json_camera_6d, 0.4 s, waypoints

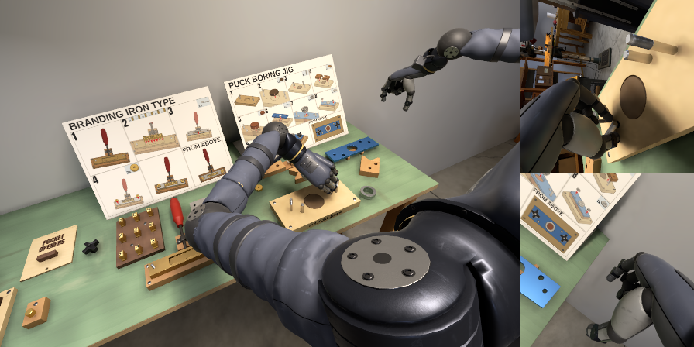R 451 -239 840, 9 74 66, -51 -54 67, 47, tips 15 5 124, 15 89 126, 6 44 74, -10 40 66, -22 39 60. L 193 42 734, 55 40 73, -53 -51 68, 7, tips 14 -31 124, 16 -62 126, 6 -44 75, -10 -40 66, -21 -39 59. Base. Camera 1454, -9 -74 -67
{"right": {"position": [0.451, -0.239, 0.840], "rotation": [-0.853, 0.402, -0.334, -0.515, -0.537, 0.669], "gripper": 0.047, "thumb": [0.015, 0.005, 0.124], "index": [0.015, 0.089, 0.126], "middle": [0.006, 0.044, 0.074], "ring": [-0.010, 0.040, 0.066], "little": [-0.022, 0.039, 0.060]}, "left": {"position": [0.193, 0.042, 0.734], "rotation": [-0.644, 0.761, 0.071, -0.527, -0.509, 0.681], "gripper": 0.007, "thumb": [0.014, -0.031, 0.124], "index": [0.016, -0.062, 0.126], "middle": [0.006, -0.044, 0.075], "ring": [-0.010, -0.040, 0.066], "little": [-0.021, -0.039, 0.059]}, "base": [0.000, 0.000, 0.000]}

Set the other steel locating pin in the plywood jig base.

{"right": {"position": [0.451, -0.239, 0.840], "rotation": [-0.853, 0.402, -0.334, -0.515, -0.536, 0.669], "gripper": 0.046, "thumb": [0.014, 0.005, 0.125], "index": [0.015, 0.089, 0.126], "middle": [0.006, 0.044, 0.074], "ring": [-0.010, 0.040, 0.065], "little": [-0.021, 0.039, 0.060]}, "left": {"position": [0.194, 0.043, 0.735], "rotation": [-0.645, 0.761, 0.070, -0.526, -0.508, 0.682], "gripper": 0.000, "thumb": [0.015, -0.036, 0.124], "index": [0.017, -0.053, 0.125], "middle": [0.006, -0.044, 0.075], "ring": [-0.010, -0.040, 0.066], "little": [-0.021, -0.039, 0.059]}, "base": [0.000, 0.000, 0.000]}
